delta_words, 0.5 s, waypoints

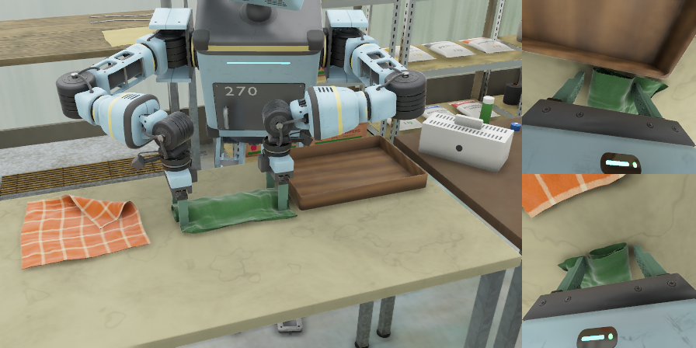R -194 738 1145, 1 100 -1, -31 1 95, 84. L 38 739 1219, 0 100 0, 30 0 -96, 85. Base. Camera 757, 0 49 87, 100 0 0

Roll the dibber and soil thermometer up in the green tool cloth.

R right 2 down 4 away 1 close 44 L left 1 down 4 close 47 B500500500
